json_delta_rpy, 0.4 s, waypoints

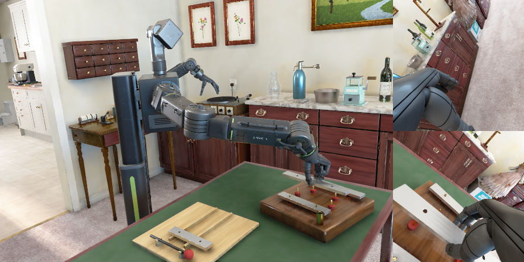R 520 -533 117, 0 0 -100, 86 51 0, 26, tips 12 20 104, 21 59 105, 5 59 105, -9 36 47, -18 35 43. L 320 453 282, 0 0 -100, -100 0 0, 81, tips 13 10 103, 18 -89 104, 3 -90 105, -11 -90 102, -24 -88 86. Base. Camera 87 -1487 568, 7 96 -25, 99 -9 -7

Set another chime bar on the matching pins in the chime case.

{"right": {"position": {"x": -0.6, "y": 0.7, "z": -26.8}, "rotation": {"roll": 0.6, "pitch": 0.6, "yaw": -1.3}, "grip": 0.13, "thumb": {"thumb_x": 1.6, "thumb_y": 19.1, "thumb_z": -6.0}, "index": {"index_x": -1.2, "index_y": -9.7, "index_z": -2.7}, "middle": {"middle_x": 0.1, "middle_y": -9.4, "middle_z": -3.0}, "ring": {"ring_x": -0.2, "ring_y": 0.2, "ring_z": -0.2}, "little": {"little_x": 0.3, "little_y": 0.0, "little_z": 0.0}}, "left": {"position": {"x": 0.0, "y": 0.1, "z": 0.0}, "rotation": {"roll": 0.0, "pitch": -0.1, "yaw": 0.0}}}
